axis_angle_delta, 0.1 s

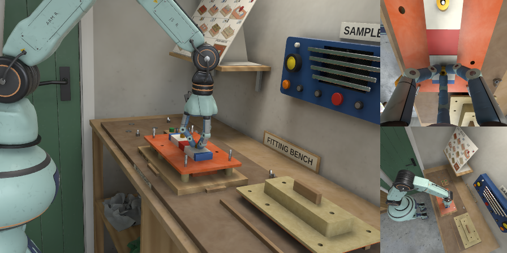R 459 -159 115, -1 0 -100, 87 -50 -1, 10, tips 0 -14 146, 11 6 145, -12 6 146. Base. Camera -24 -1075 475, 43 86 -29, 90 -43 6

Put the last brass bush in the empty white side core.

position: 0.0 0.0 -0.1; gripper: 0.0; thumb: 0.0 0.1 0.0; index: -0.1 -0.1 0.0; middle: 0.1 -0.1 0.0
